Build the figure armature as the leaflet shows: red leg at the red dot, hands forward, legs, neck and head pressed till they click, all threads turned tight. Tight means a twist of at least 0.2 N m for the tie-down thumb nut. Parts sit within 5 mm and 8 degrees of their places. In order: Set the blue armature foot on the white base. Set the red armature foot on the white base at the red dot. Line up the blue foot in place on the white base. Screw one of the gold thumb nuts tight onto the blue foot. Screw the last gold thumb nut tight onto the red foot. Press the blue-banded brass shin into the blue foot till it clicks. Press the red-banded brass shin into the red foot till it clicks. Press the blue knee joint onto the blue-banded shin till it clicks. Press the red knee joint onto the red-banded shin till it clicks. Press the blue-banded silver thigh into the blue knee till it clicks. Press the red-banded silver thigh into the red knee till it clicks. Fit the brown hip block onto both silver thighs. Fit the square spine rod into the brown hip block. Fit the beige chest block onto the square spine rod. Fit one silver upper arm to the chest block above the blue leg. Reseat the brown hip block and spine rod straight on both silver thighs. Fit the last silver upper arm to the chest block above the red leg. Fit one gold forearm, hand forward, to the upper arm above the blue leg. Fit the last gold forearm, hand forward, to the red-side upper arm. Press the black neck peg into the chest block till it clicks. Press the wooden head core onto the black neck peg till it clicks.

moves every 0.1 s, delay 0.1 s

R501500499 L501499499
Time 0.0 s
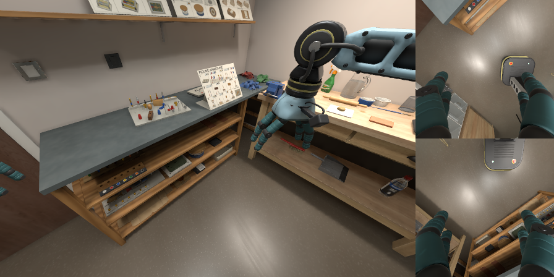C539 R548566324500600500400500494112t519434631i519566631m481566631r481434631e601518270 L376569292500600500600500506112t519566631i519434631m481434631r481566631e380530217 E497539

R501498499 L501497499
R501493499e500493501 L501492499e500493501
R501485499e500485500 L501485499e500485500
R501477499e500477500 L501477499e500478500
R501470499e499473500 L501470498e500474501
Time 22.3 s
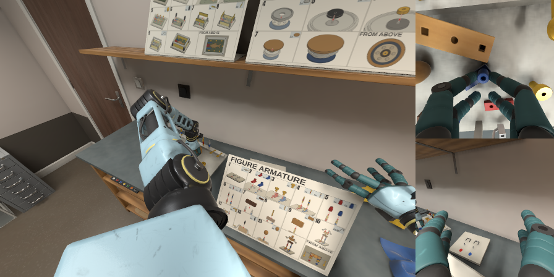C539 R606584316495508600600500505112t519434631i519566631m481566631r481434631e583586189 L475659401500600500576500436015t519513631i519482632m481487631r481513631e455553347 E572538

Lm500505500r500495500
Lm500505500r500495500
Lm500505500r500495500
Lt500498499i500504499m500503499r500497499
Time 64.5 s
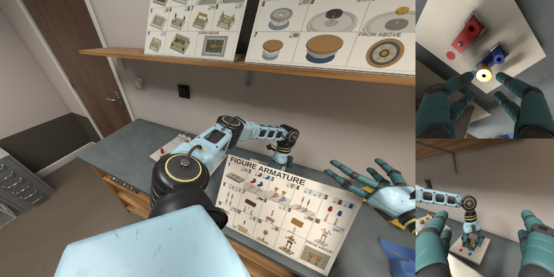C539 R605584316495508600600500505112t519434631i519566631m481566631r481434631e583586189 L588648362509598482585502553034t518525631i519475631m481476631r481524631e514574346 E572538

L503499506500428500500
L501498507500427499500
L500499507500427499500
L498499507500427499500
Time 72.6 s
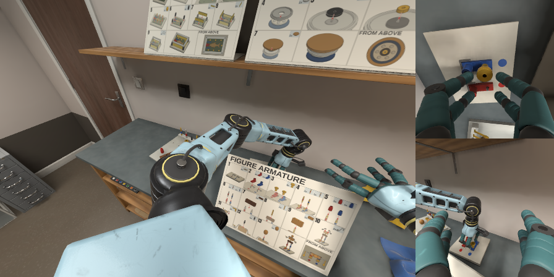C538 R605583317495508600600500505112t519434631i519566631m481566631r481434631e583585189 L582648366482598509466502406034t518525631i519475631m481475631r481525631e519571344 E572538

L500499490501428501500
L502499490500428500500
L504499491500428500500
L505498492500427500500
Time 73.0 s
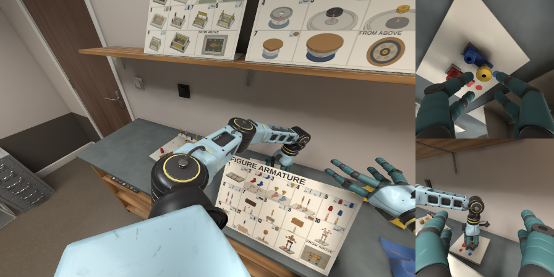C538 R605583317495508600600500505112t519434631i519566631m481566631r481434631e583585189 L582648363481598492549502413034t518525631i519475631m481475631r481525631e522573342 E572538

L506499494501427500500
L507499496501428500500
L508499498500428500500
L508499500500428500500
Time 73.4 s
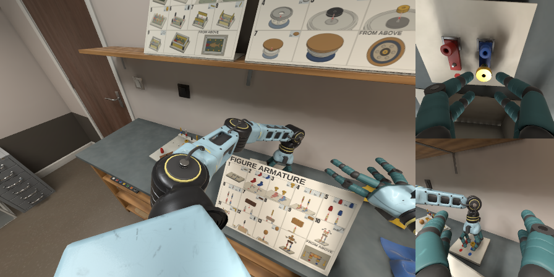C539 R605583317495508600600500505112t519434631i519566631m481566631r481434631e583585189 L585648361494598481598502480034t518525631i519475631m481475631r481525631e520574343 E572538

L507499502500427500500e482496510
L506498503500427500500
L505498504500427500500
L503499506500427500500
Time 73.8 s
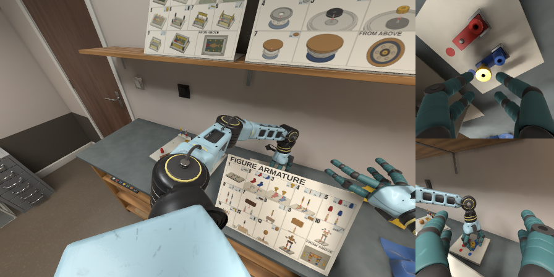C539 R605584316495508600600500505112t519434631i519566631m481566631r481434631e583586189 L588648362510598483579502562034t518525631i519475631m481475631r481525631e513574347 E572538

L502499507500427499500
L500499507500427499500
L499499507500428499500
L497498507500428500500
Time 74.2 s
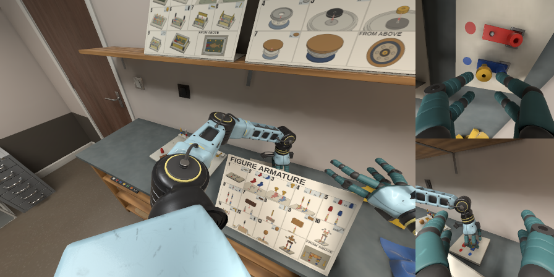C539 R605584316495508600600500505112t519434631i519566631m481566631r481434631e583586189 L590648365520598497504502600034t518525631i519475631m481475631r481525631e507572350 E572538

L495500506500427500500
L493502505500427500500
L493505504500432499500e511499496
L493506502501440499500
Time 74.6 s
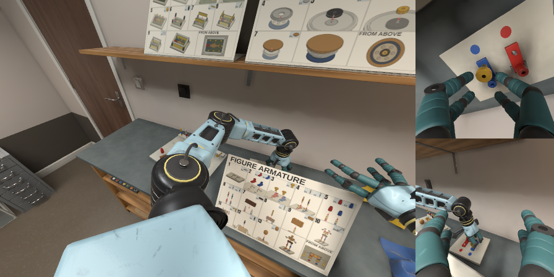C538 R605584317495508600600500505112t519434631i519566631m481566631r481434631e583586189 L588649368515598513427502568034t518525631i519475631m481475631r481525631e507572350 E572538

L494505501501455500500
L495502500501474500500
L498500499500489500500
hold
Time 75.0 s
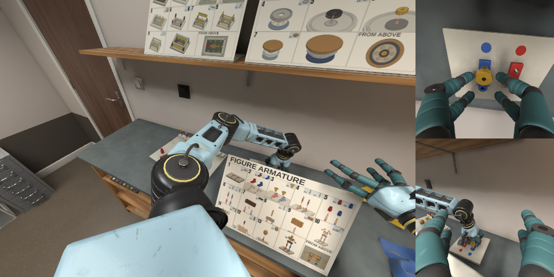C538 R605584317495508600600500505112t519434631i519566631m481566631r481434631e583586189 L586651369508598519403503526034t518525631i519475631m481475631r481525631e510572349 E572538

hold
hold
Lt500495500i500504500m500505500r500495500
L499499499500501500500
Lt500495500i500504500m500505500r500495500
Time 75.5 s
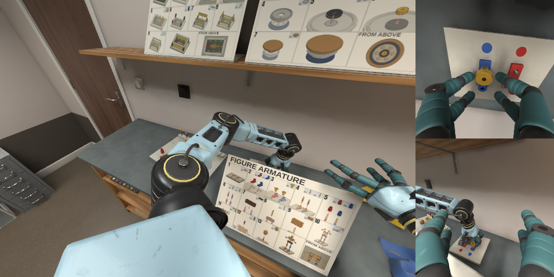C539 R605584317495508600600500505112t519434631i519566631m481566631r481434631e583586189 L586651369507598519403503525030t518523631i519476631m481477631r481523631e510572349 E572538

Lt500495500i500504500m500505500r500495500
Lt500495500i500504500m500505500r500495500
L499499498500501500500t500499500i500499500m500505500r500495500
Lt500501500i500499500m500505500r500495500
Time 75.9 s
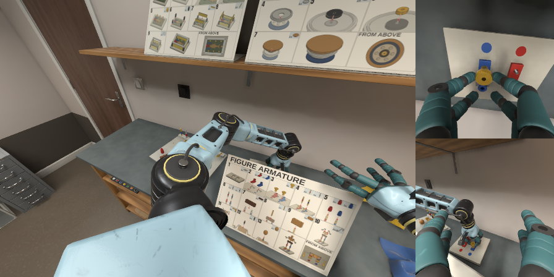C538 R605584317495508600600500505112t519434631i519566631m481566631r481434631e583586189 L586651369508598519403503525023t518518631i519479631m481483631r481517631e510572349 E572538

Lm500505500r500495500
Lm500505500r500495500
Lm500505500r500495500
L499499499501501500500m500505500r500495500
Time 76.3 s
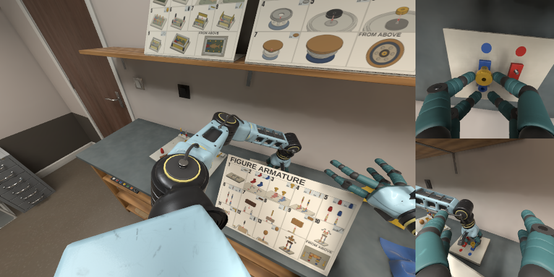C539 R605584317495508600600500505112t519434631i519566631m481566631r481434631e583586189 L586651369508598518404503526026t518520631i519478631m481488631r481512631e510572349 E572538

Lm500505500r500495500
Lm500505500r500495500
L499498499500501500500t500495499i500506499m500506498r500494498
Lt500486495i500521493m500518490r500482490
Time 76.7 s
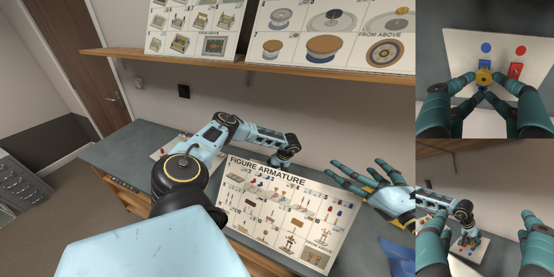C538 R605584317495508600600500505112t519434631i519566631m481566631r481434631e583586189 L586651369508598519404502527026t518519631i519478631m481493631r481507631e510572349 E572538

L500498498500503500500t500477490i500533484m500529480r500471480
L501499498500512500500t500476488i500536481m500532477r500468477
L502499497500524500500
L504498496500543500500
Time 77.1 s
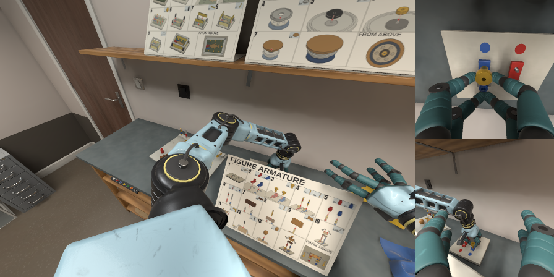C539 R605584316495508600600500505112t519434631i519566631m481566631r481434631e583586189 L587651369509598518406502535019t518516630i519480631m481495630r481505630e509572349 E572538

L506498494500558500500
L506498493499568500500
L505498491499571499500
L503498490500572499500
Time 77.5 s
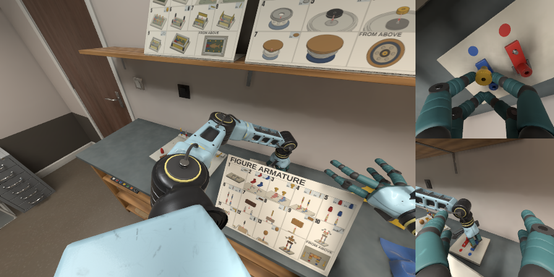C539 R605584316495508600600500505112t519434631i519566631m481566631r481434631e583586189 L589651367518598508448502586019t518516630i519480631m481495630r481505630e507572349 E572538

L501498489500573499500
L499498489500573499500
L497498489500573499500
L495498490500573499500
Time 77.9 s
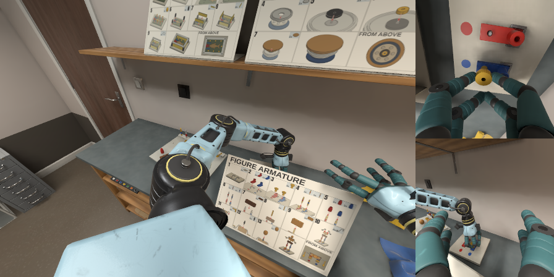C539 R605584316495508600600500505112t519434631i519566631m481566631r481434631e583586189 L590651364518598491531503595019t518516630i519480631m481495630r481505630e508574349 E572538

L494498491500573500500
L492498492500573500500
L491498494500573500500
L490498496500573499500
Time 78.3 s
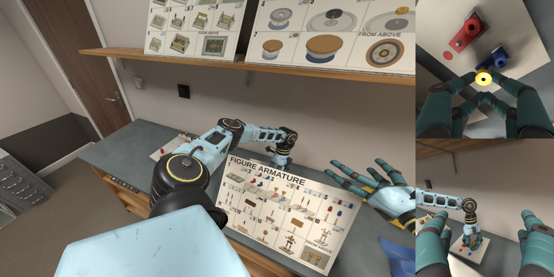C539 R605584316495508600600500505112t519434631i519566631m481566631r481434631e583586189 L587651361505598480592503538019t518516630i519480631m481495630r481505630e514576346 E572538

L490498498500573499500
L490498500500573499500
L491498502501573500500
L492499504501573500500
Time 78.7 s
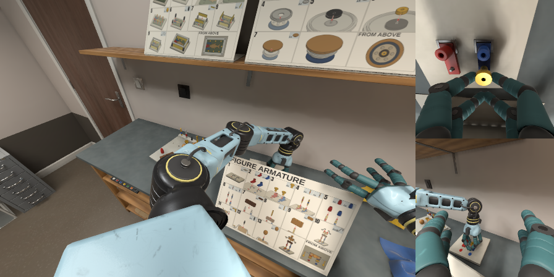C538 R605584317495508600600500505112t519434631i519566631m481566631r481434631e583586189 L584651361489598482589502454019t518516630i519480631m481495630r481505630e521577342 E572538

L493498505501573500500
L494498506500573500500
L496498507500573500500e497493504
L498499508500573499500e494492507
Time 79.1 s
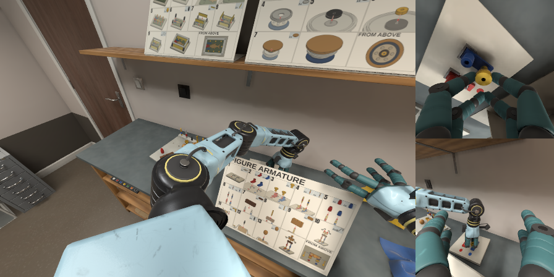C538 R605584317495508600600500505112t519434631i519566631m481566631r481434631e583586189 L582651364480598498523502403019t518516630i519480631m481495630r481505630e523576341 E572538

L500499508500572499500
L502499507500572499500
L504499507500571500500
L505498505500565500500t500478490i500535480
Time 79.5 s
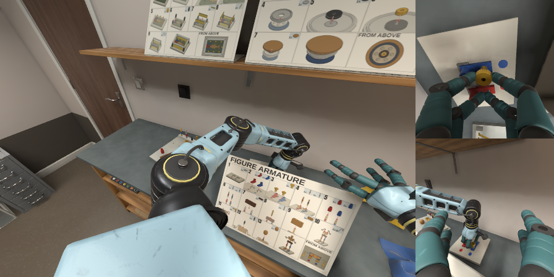C538 R605584317495508600600500505112t519434631i519566631m481566631r481434631e583586189 L582652367485598514441503419019t518516630i519480631m481495630r481505630e519573344 E572538

L505498503500554500500
L503499501500535500500
hold
hold
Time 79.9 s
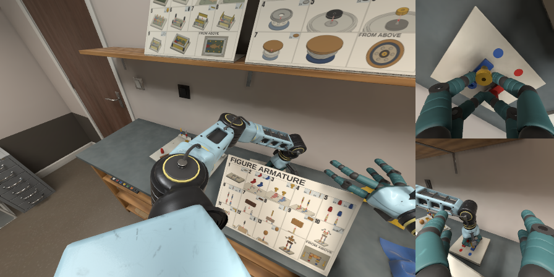C539 R605584317495508600600500505112t519434631i519566631m481566631r481434631e583586189 L584652369495598520406503465019t518516630i519481631m481495630r481505630e515572346 E572538

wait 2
Lt500483493i500528487m500524485r500476485
Lt500494498i500510497m500509496r500491496
L500498499t500501500i500499500m500499500r500501500
Lt500503500i500497500m500497500r500503500
Lt500505500i500495500m500495500r500505500
Lt500510500i500490500m500484500r500517500
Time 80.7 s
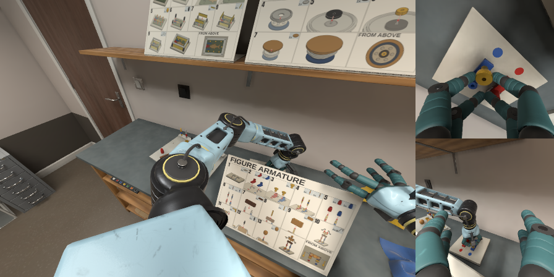C538 R605584317495508600600500505112t519434631i519566631m481566631r481434631e583586189 L584651369496598520406502467024t518519631i519479631m481493631r481507631e514572347 E572538

Lt500510500i500493500m500484500
Lt500504500i500499500
Lt500498500i500503500m500493500r500507500
hold
